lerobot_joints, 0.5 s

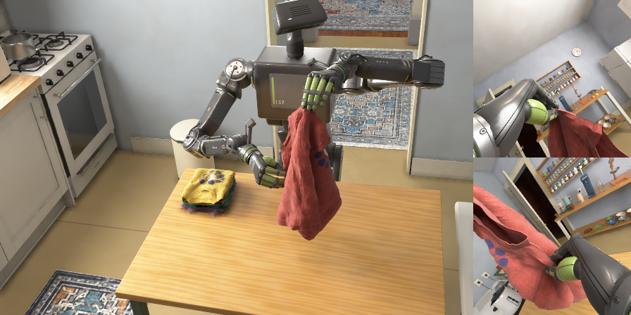R joints 51 22 -49 103 44 -36 87, 541 87 315, 2 96 -26, 100 1 9, 0, tips 14 40 125, 21 51 126, 4 51 125, -12 47 122, -28 49 109. L joints 127 56 -94 115 44 -46 71, 548 149 573, 77 -26 -58, -56 16 -81, 0, tips 12 -38 125, 20 -50 126, 2 -48 126, -12 -47 122, -27 -49 110. Torso joints 441. Base. Camera 1893 431 1352, -77 -29 -56, -29 95 -9
{"right_j1.pos": 50.7, "right_j2.pos": 22.3, "right_j3.pos": -48.6, "right_j4.pos": 102.9, "right_j5.pos": 44.1, "right_j6.pos": -36.4, "right_j7.pos": 87.1, "right_grip.pos": 0, "right_thumb_x.pos": 14.2, "right_thumb_y.pos": 39.7, "right_thumb_z.pos": 125.2, "right_index_x.pos": 21.3, "right_index_y.pos": 51.4, "right_index_z.pos": 126.0, "right_middle_x.pos": 4.2, "right_middle_y.pos": 50.7, "right_middle_z.pos": 125.3, "right_ring_x.pos": -12.1, "right_ring_y.pos": 47.3, "right_ring_z.pos": 121.9, "right_little_x.pos": -27.5, "right_little_y.pos": 49.0, "right_little_z.pos": 109.3, "left_j1.pos": 127.2, "left_j2.pos": 55.6, "left_j3.pos": -94.0, "left_j4.pos": 114.7, "left_j5.pos": 43.7, "left_j6.pos": -46.2, "left_j7.pos": 71.4, "left_grip.pos": 0, "left_thumb_x.pos": 12.4, "left_thumb_y.pos": -38.5, "left_thumb_z.pos": 125.0, "left_index_x.pos": 20.1, "left_index_y.pos": -50.2, "left_index_z.pos": 125.5, "left_middle_x.pos": 1.9, "left_middle_y.pos": -47.9, "left_middle_z.pos": 126.0, "left_ring_x.pos": -12.5, "left_ring_y.pos": -47.1, "left_ring_z.pos": 121.5, "left_little_x.pos": -27.2, "left_little_y.pos": -48.9, "left_little_z.pos": 109.6, "t1.pos": 441.4, "forward.pos": 0.0, "left.pos": 0.0, "turn_left.pos": 0.0}

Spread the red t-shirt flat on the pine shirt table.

{"right_j1.pos": 50.9, "right_j2.pos": 22.5, "right_j3.pos": -48.6, "right_j4.pos": 102.7, "right_j5.pos": 44.5, "right_j6.pos": -36.2, "right_j7.pos": 86.9, "right_grip.pos": 0, "right_thumb_x.pos": 18.8, "right_thumb_y.pos": 71.7, "right_thumb_z.pos": 109.8, "right_index_x.pos": 19.3, "right_index_y.pos": 32.8, "right_index_z.pos": 117.8, "right_middle_x.pos": 4.7, "right_middle_y.pos": 42.9, "right_middle_z.pos": 120.8, "right_ring_x.pos": -12.1, "right_ring_y.pos": 47.7, "right_ring_z.pos": 121.8, "right_little_x.pos": -28.0, "right_little_y.pos": 49.5, "right_little_z.pos": 109.3, "left_j1.pos": 127.2, "left_j2.pos": 55.6, "left_j3.pos": -93.9, "left_j4.pos": 114.7, "left_j5.pos": 43.7, "left_j6.pos": -46.2, "left_j7.pos": 71.4, "left_grip.pos": 0, "left_thumb_x.pos": 18.1, "left_thumb_y.pos": -69.6, "left_thumb_z.pos": 110.7, "left_index_x.pos": 19.4, "left_index_y.pos": -32.4, "left_index_z.pos": 117.7, "left_middle_x.pos": 4.6, "left_middle_y.pos": -39.0, "left_middle_z.pos": 121.3, "left_ring_x.pos": -12.5, "left_ring_y.pos": -47.1, "left_ring_z.pos": 121.6, "left_little_x.pos": -27.0, "left_little_y.pos": -49.7, "left_little_z.pos": 109.5, "t1.pos": 441.4, "forward.pos": 0.0, "left.pos": -0.2, "turn_left.pos": 0.0}
